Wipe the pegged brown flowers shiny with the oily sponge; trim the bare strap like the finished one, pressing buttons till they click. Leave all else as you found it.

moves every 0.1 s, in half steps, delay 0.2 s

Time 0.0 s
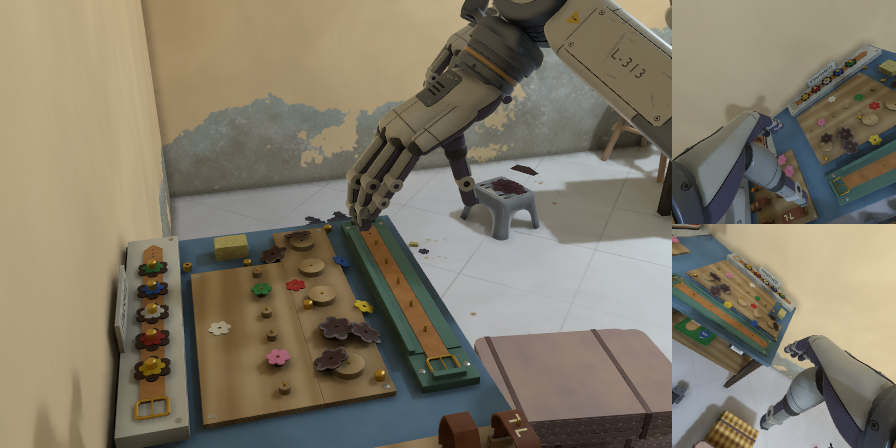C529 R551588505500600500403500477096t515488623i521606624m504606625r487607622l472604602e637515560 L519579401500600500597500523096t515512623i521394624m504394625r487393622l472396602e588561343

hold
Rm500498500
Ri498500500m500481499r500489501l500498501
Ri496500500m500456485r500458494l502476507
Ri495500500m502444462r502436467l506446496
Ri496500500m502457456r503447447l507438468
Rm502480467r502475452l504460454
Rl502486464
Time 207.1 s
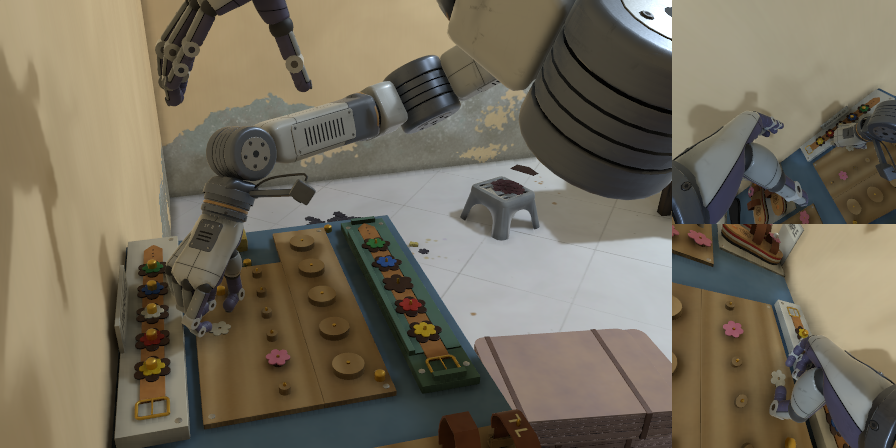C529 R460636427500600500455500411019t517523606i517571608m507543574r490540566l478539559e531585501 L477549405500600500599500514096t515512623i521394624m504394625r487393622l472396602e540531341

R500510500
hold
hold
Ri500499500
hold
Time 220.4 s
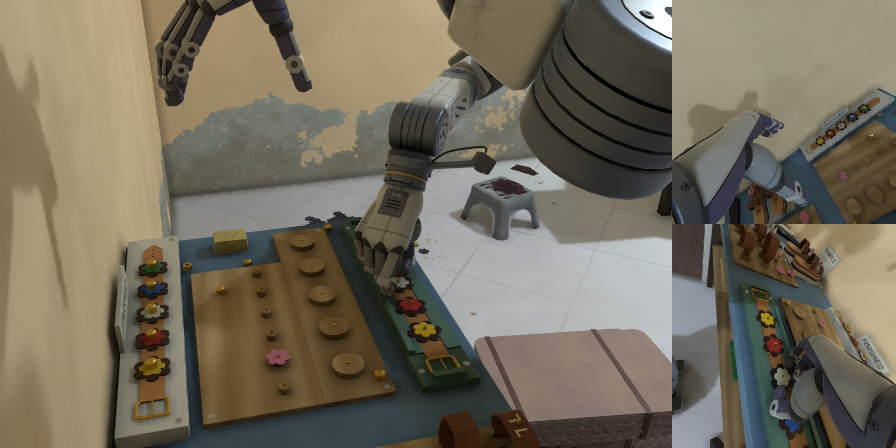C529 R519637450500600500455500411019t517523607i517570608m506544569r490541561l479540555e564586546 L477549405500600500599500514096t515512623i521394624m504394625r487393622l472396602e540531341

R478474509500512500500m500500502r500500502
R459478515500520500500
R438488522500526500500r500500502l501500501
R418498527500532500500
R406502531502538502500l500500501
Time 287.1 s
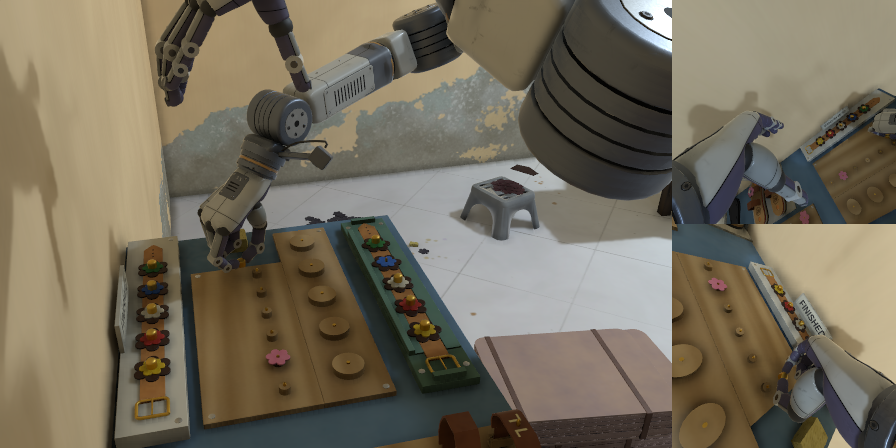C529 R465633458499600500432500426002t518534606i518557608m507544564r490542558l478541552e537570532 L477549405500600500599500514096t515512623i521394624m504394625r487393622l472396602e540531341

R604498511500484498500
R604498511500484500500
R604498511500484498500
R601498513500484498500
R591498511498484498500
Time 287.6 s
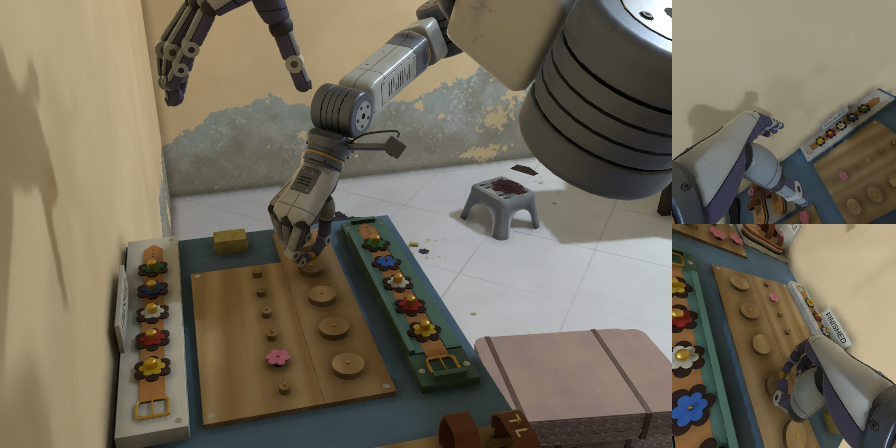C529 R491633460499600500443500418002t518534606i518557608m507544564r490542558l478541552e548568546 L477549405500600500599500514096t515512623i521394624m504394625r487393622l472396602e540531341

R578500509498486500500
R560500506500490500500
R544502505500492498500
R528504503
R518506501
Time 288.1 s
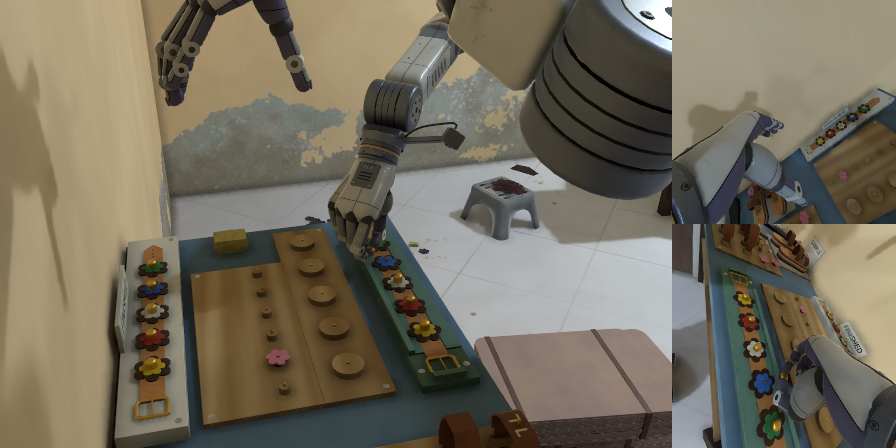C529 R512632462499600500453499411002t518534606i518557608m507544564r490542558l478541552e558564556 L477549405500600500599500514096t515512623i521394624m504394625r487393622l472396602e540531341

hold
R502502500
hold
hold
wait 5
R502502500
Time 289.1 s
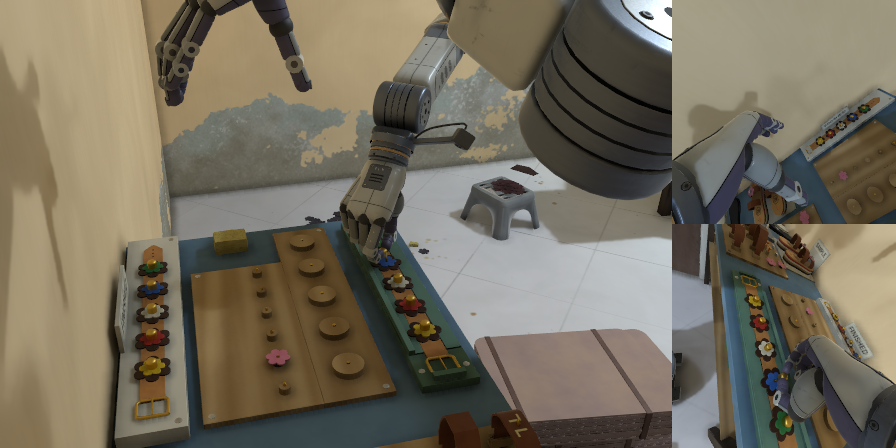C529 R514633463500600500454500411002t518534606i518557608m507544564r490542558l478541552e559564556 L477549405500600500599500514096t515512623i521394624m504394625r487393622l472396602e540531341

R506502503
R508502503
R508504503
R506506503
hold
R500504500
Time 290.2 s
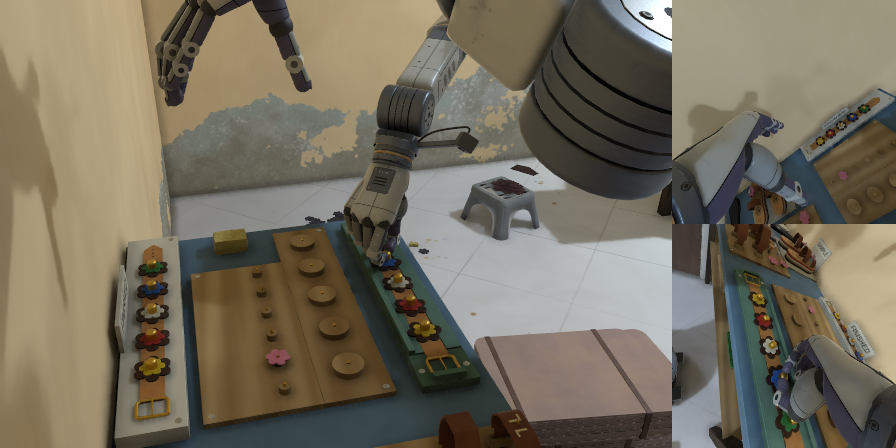C529 R516635463500600500454500411002t518534606i518557608m507544564r490542558l478541552e560565557 L477549405500600500599500514096t515512623i521394624m504394625r487393622l472396602e540531341

R500504500
Rt502503499r499501499
hold
hold
Rt500501499i501498499
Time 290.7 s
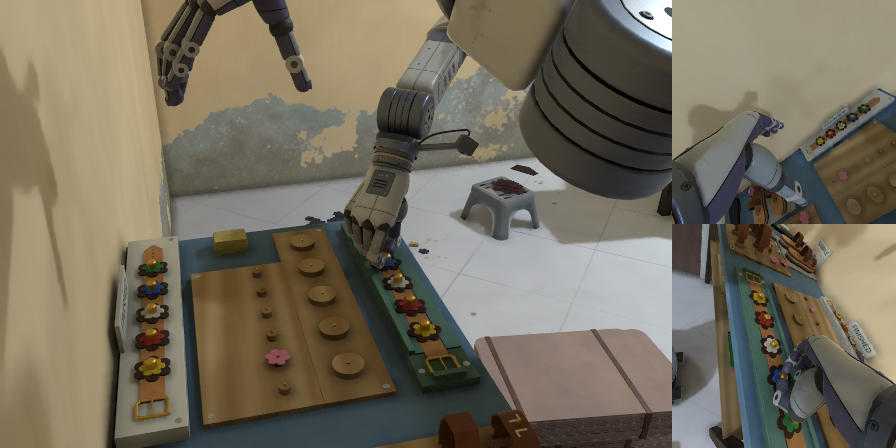C529 R516636463500600500454500411002t518534606i518557608m507544564r490542557l478541552e560565557 L477549405500600500599500514096t515512623i521394624m504394625r487393622l472396602e540531341

Rt499500500i500500501r501499500
Rt499498500i500502500
Rt499495501i499504500
Rt499494500i499507499m500499503r500500502l500500502
Ri499507500m500499506r500499502l500499504
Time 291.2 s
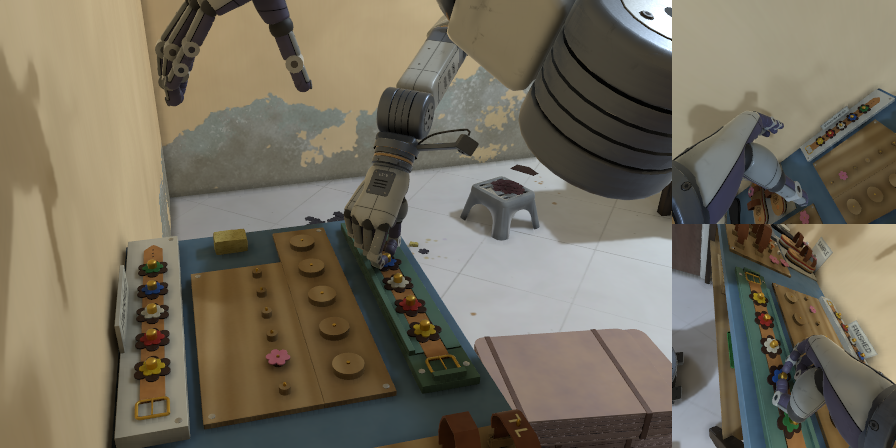C529 R516636463500600500454500411004t518533606i518559608m507544564r491541557l478541552e560565557 L477549405500600500599500514096t515512623i521394624m504394625r487393622l472396602e540531341

Rt500499500i500504500m500500506r499499506
Rt500501500i500501500m499500506l501498504
R500496500m499500504r500500503
R500488500m500500503r500500502l501499503e496488501
R499476508496498501500m500500502r500500502l500500502
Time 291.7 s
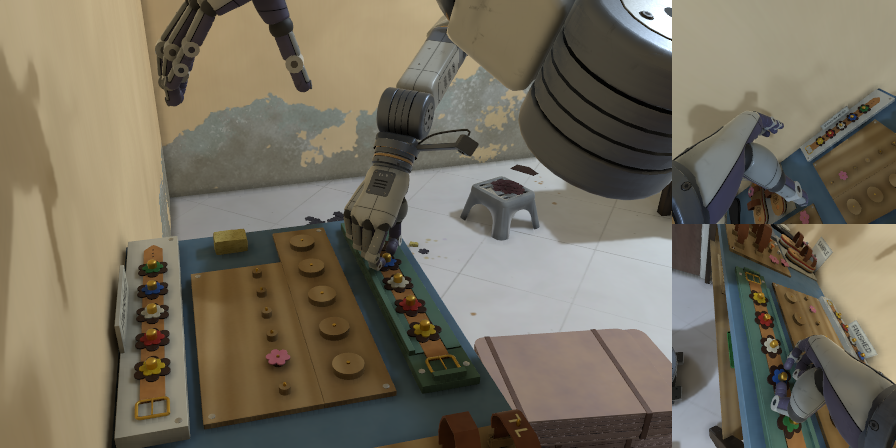C529 R516636463500600500454500411011t517528607i518565608m506543572r490540563l479539557e560565557 L477549405500600500599500514096t515512623i521394624m504394625r487393622l472396602e540531341

R497466518485498504500
R497464532475498504500r500500502l500500501
R495468544471500505500
R491474551469500505500
R490478547471500505500
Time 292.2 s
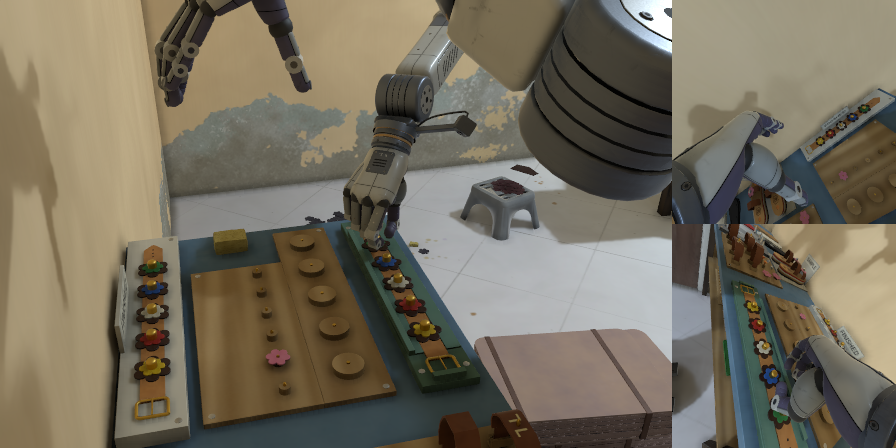C529 R515628469497599485455486412010t517529607i518565608m506543574r490540566l478539560e567557563 L477549405500600500599500514096t515512623i521394624m504394625r487393622l472396602e540531341

R489484543475500506500
R493492531483500505500
R497498520489500502500
R499502508
R499504504
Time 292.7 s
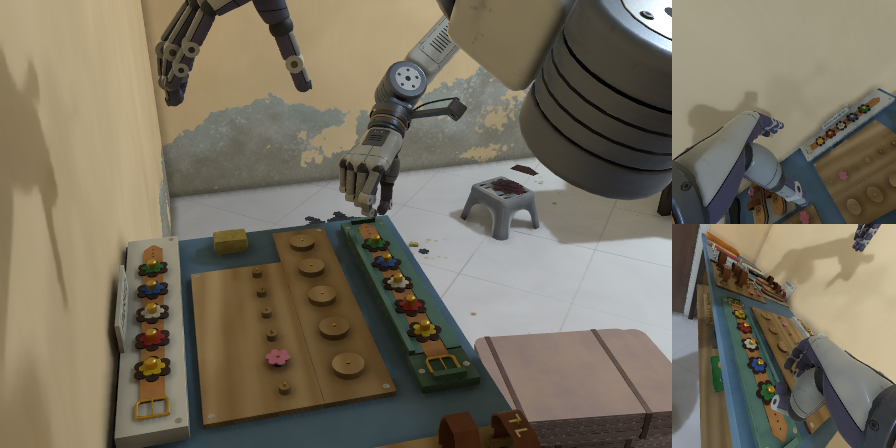C529 R513624477493595468456468416010t517529606i518565608m506543574r490540566l479539560e575552567 L477549405500600500599500514096t515512623i521394624m504394625r487393622l472396602e540531341

hold
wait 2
Rt502501500i500501501
Rt520511503i499513508m500501512r500499503
Rt540528497i499542509m498521541r499505528l500499510
Rt546545485i503567495m497570549r494541553l494515537
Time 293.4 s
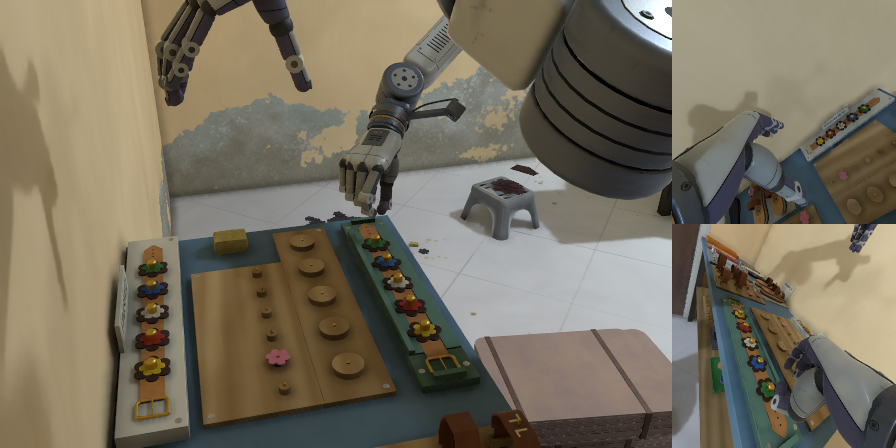C529 R513625478493594467456468416010t522531608i517568610m506543576r490540567l479539560e576552567 L477549405500600500599500514096t515512623i521394624m504394625r487393622l472396602e540531341

Rt529555471i509562483m498603520r493586541l483555541
Rt501553467i509537481m500587492r490599505l480578519
Rt487535478i507513489r498569480l482567493
Rt491515489i502503497m501509492l494530487
Rt497497503i496484514m500486509r502502498l500509493
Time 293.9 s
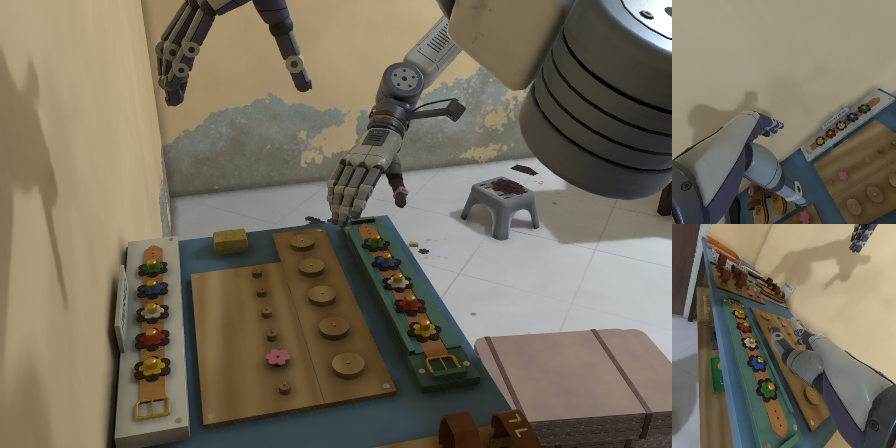C529 R513625478493594467456468416029t562600575i525641600m504646609r481637606l459609597e576552567 L477549405500600500599500514096t515512623i521394624m504394625r487393622l472396602e540531341

Rt497482511i491452528m500443518r502469518l503489507
Rt487467514i492421526m501407492r505418510l510450511
Rt474456507i496424512m502414460r507404471l517424485
Rt471459496i500452500m502451453r506431450l516437463
Rt478472494i500478496m501487471l512471459
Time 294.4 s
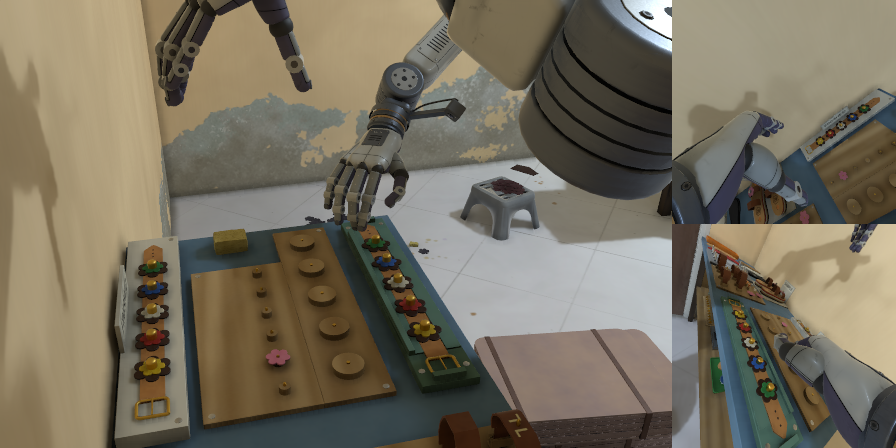C529 R513625478493594467456468416000t550581587i517584628m505572618r485586619l464587604e576552567 L477549405500600500599500514096t515512623i521394624m504394625r487393622l472396602e540531341

Rt487484497i500494498m501497491r501497484l505496478
Rt494494498i500497499m500500495r500500494
Rt497497498i500498499l501500498
R500504498498500500500t498499498l500500499
R500506498r500500499
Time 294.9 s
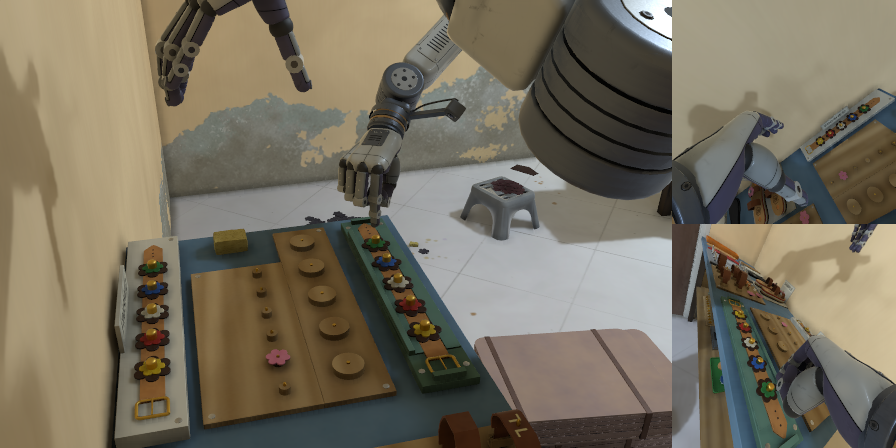C529 R513625478493594467456468416000t522545582i517549625m506544575r490540567l478539561e576552567 L477549405500600500599500514096t515512623i521394624m504394625r487393622l472396602e540531341

R500510500
R500512500
R500514500
R500512500
R500510500
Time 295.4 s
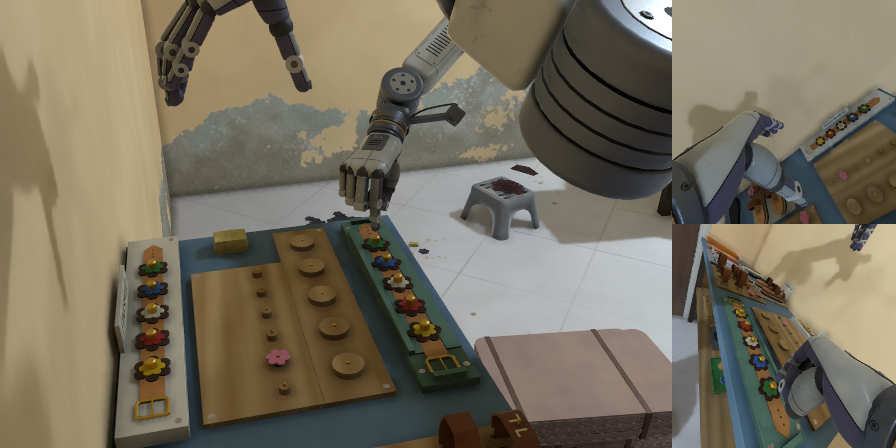C529 R513627477493594466456467416000t521544580i517548624m506544575r490540566l478539560e576554567 L477549405500600500599500514096t515512623i521394624m504394625r487393622l472396602e540531341

R500508500
R500508500
R500506500
R500506500
R500508502i499503501
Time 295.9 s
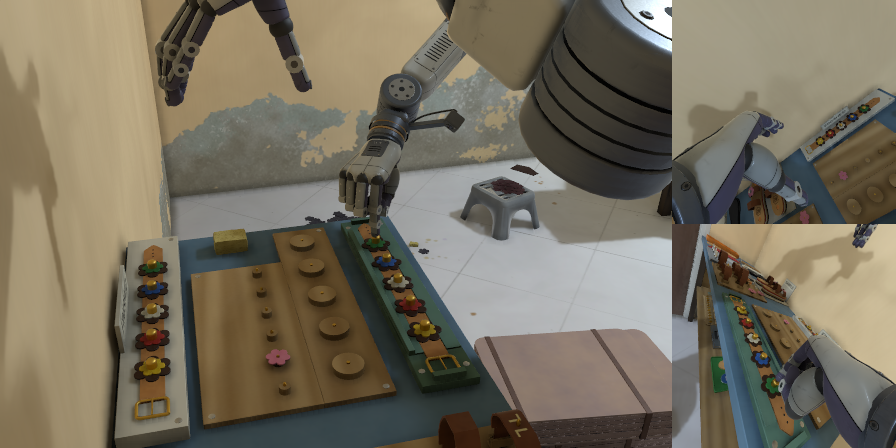C529 R513629477493594466456467416000t521544580i517548624m506544575r490540566l478539560e575555566 L477549405500600500599500514096t515512623i521394624m504394625r487393622l472396602e540531341

R500508502
R500510502
R500512502
R499514504
R499516504i500497499
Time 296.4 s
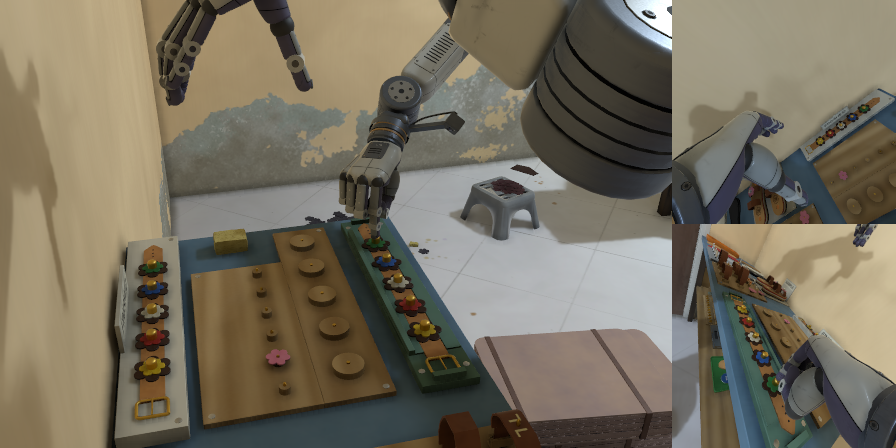C529 R513630478493594466456466416000t521544580i517550625m506544575r490540566l478539560e575556566 L477549405500600500599500514096t515512623i521394624m504394625r487393622l472396602e540531341

R499518504
R499520504i501496499
R499522504
Ri501496499
hold
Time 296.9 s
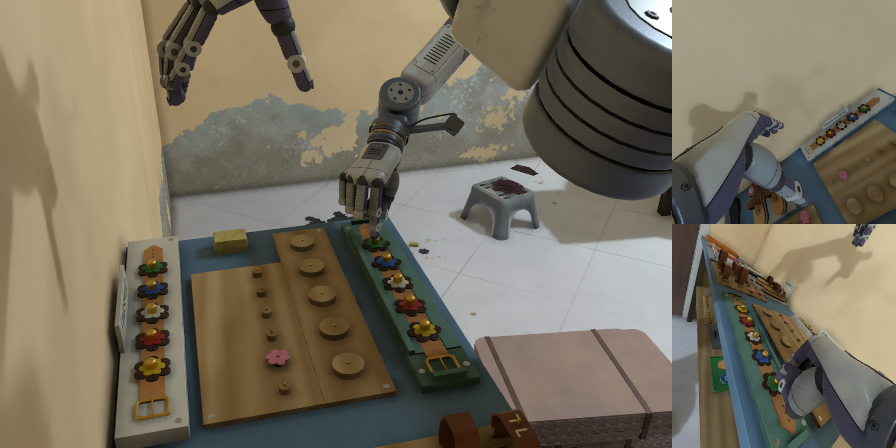C529 R513631478493594465456466417000t521544580i517549625m506544575r490540566l478539560e575556566 L477549405500600500599500514096t515512623i521394624m504394625r487393622l472396602e540531341

Ri500498499
Ri500496498
hold
Ri500498499
hold
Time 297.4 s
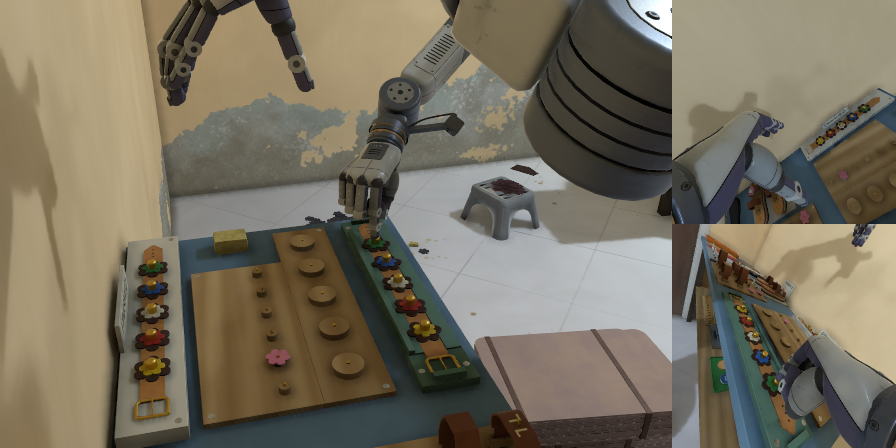C529 R513631478493594465457466417000t521544580i517548624m506544575r490540566l478539560e575556566 L477549405500600500599500514096t515512623i521394624m504394625r487393622l472396602e540531341

R501514504i501493497
R500502502i500497499
R501490492i502490496
R504478478i502490496
R511476457i501495498
R516486438i499504502
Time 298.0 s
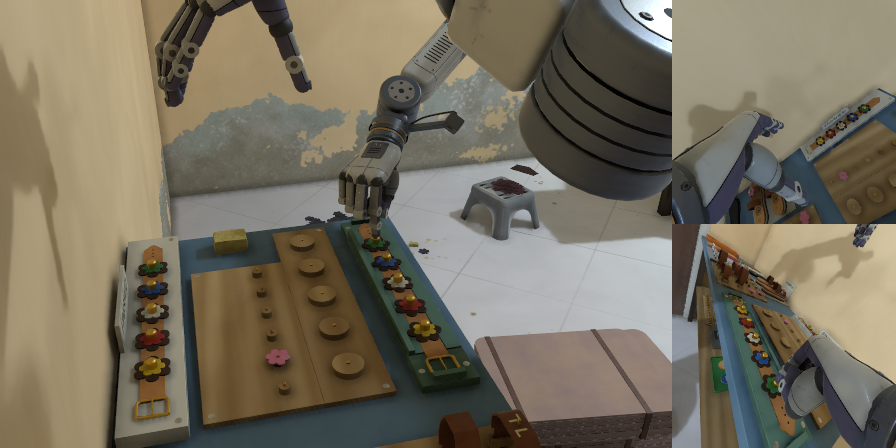C529 R513629477494594466456467416000t521544580i518543622m506544575r490540566l478539560e575556566 L477550405500600500599500514096t515512623i521394624m504394625r487393622l472396602e540531341

R516498440i498507504
R510504455i499507503
R506510477i499503501
R504512490
R503510496
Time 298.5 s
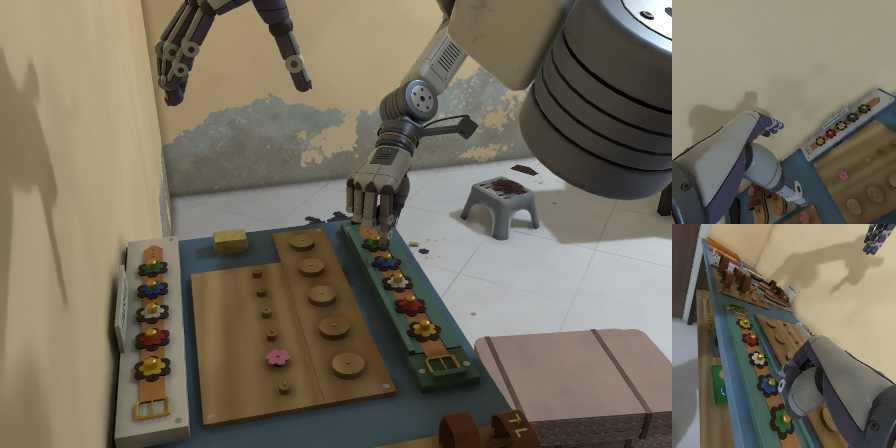C529 R516627464493594466456467416000t521544580i518546624m506544575r490540566l478539560e570557564 L477549405500600500599500514096t515512623i521394624m504394625r487393622l472396602e540531341

R500508498
R500508500
R500508502
R500508502
R500510502
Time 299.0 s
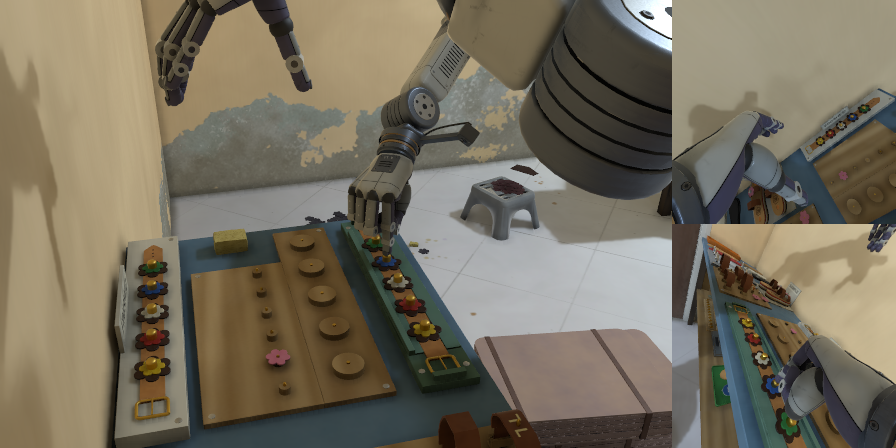C529 R516630464493594466456467416000t521544580i518546624m506544575r490540566l478539560e568558563 L477549405500600500599500514096t515512623i521394624m504394625r487393622l472396602e540531341

R499512504i500502501
R499514504
R499516504i500503501
R501518504i499503501
R501520504
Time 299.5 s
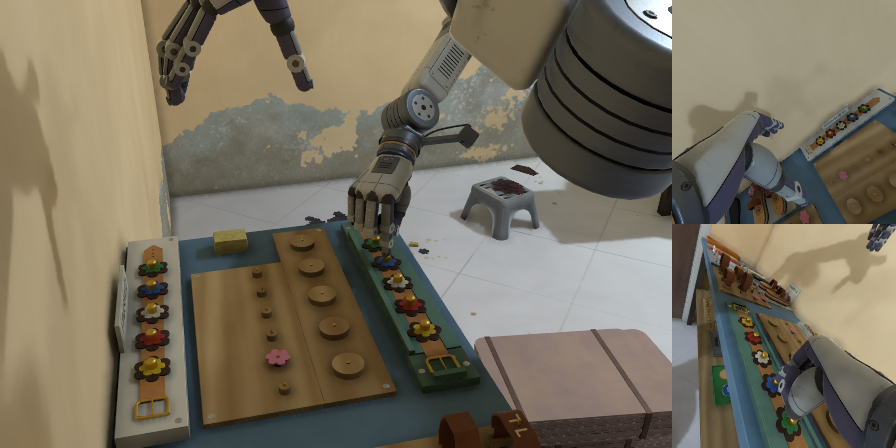C529 R516630464493594466456466417000t521544580i518547624m506544575r490540566l478539560e569559563 L477549405500600500599500514096t515512623i521394624m504394625r487393622l472396602e540531341

R501522504
R499522504
hold
hold
R500512502
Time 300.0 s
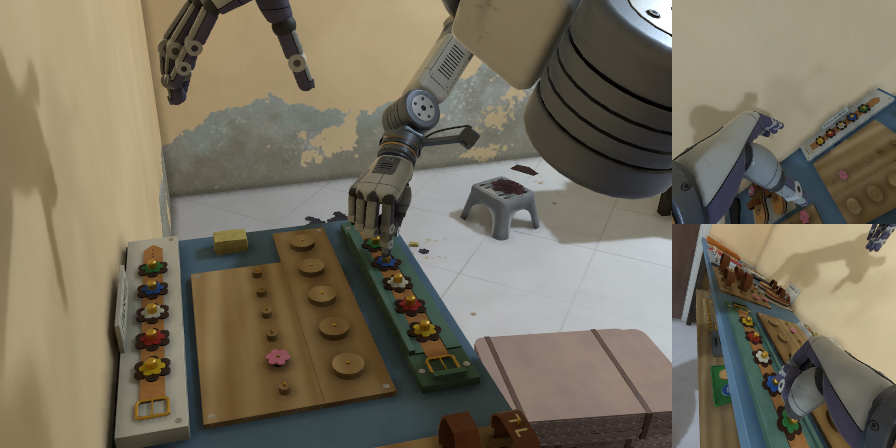C529 R516630464493594465457466417000t521544580i517548625m506544575r490540566l478539560e569559563 L477549405500600500599500514096t515512623i521394624m504394625r487393622l472396602e540531341

R500500500
R502486488
R504476474
R512478451e484514489
R516490438i500499500e483538481
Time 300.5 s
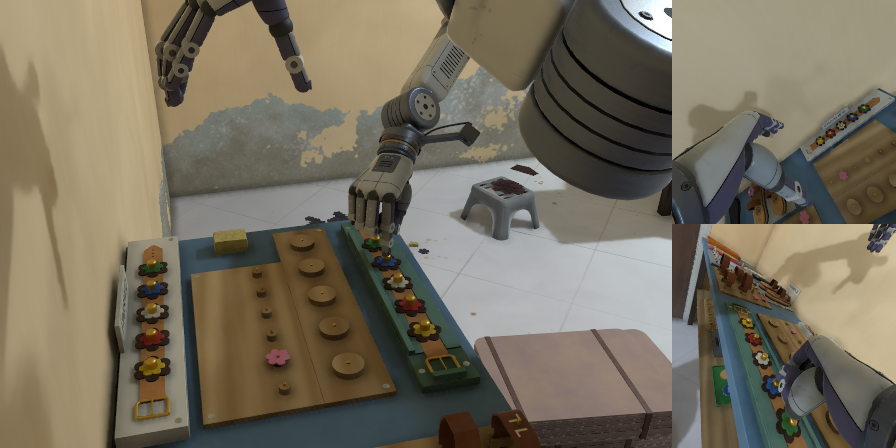C529 R516629463493594466456467416000t521544580i517549625m506544575r490540566l478539560e569558563 L477549405500600500599500514096t515512623i521394624m504394625r487393622l472396602e540531341

R515500444
R509506461i500499500
R503510480i500499500
R504512490
R500510498
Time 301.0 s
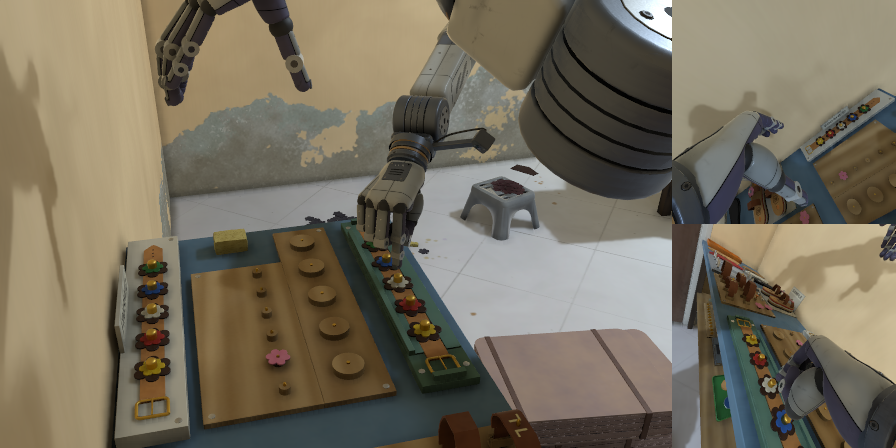C529 R519627451494594466456467416000t521544580i517549625m506544575r490540566l478539560e565565559 L477549405500600500599500514096t515512623i521394624m504394625r487393622l472396602e540531341

R500508500
R500508502
R500508500
R500508500
R500508502
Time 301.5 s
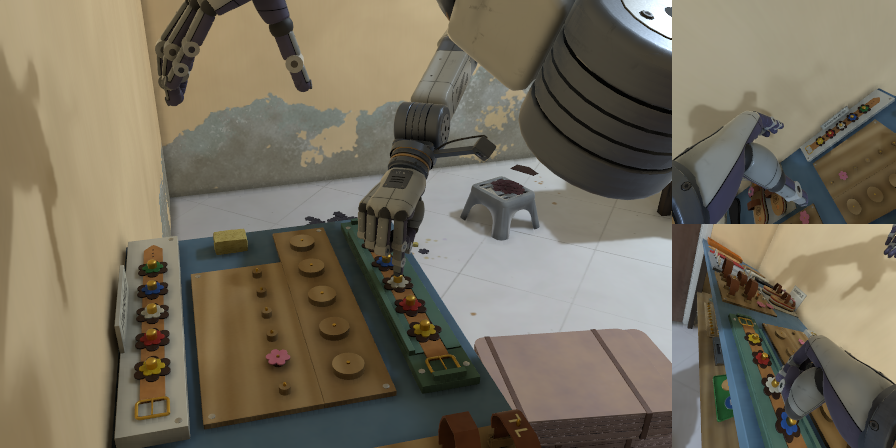C529 R519630450493594466456467416000t521544580i517548625m506544575r490540566l478539560e564567558 L477549405500600500599500514096t515512623i521394624m504394625r487393622l472396602e540531341

R499512504
R499514504
R499516504
R501518504
R501520504
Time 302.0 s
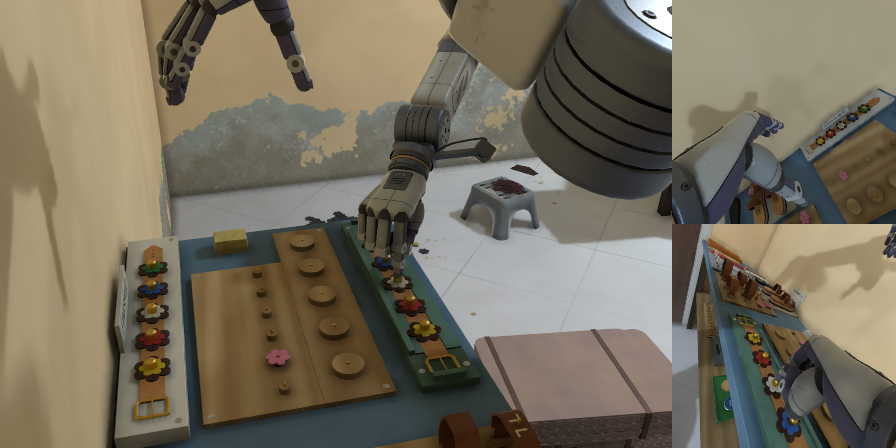C529 R519630450493594465457466417000t521544580i517548624m506544575r490540566l478539560e564568558 L477549405500600500599500514096t515512623i521394624m504394625r487393622l472396602e540531341

R501522506
R499522506
Ri500499500
hold
hold
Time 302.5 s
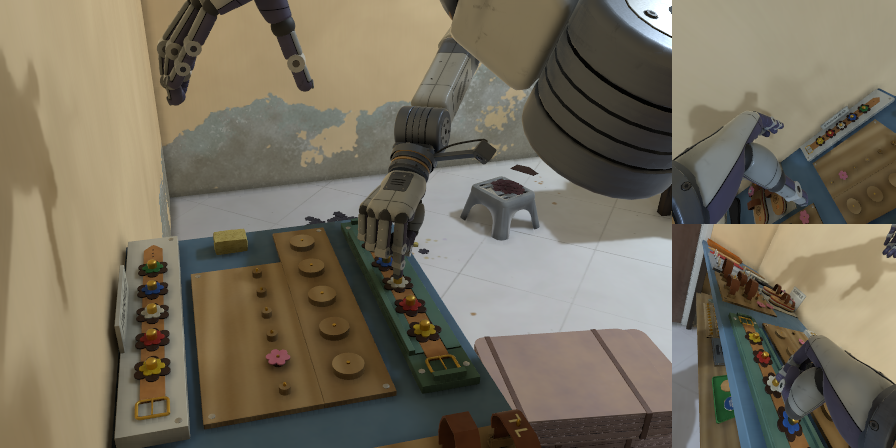C529 R519631450493593465457465417000t521544580i517548625m506544575r490540566l478539560e565568558 L477549405500600500599500514096t515512623i521394624m504394625r487393622l472396602e540531341

R499510504
R502500500
R502486490
R506476475
R510478451
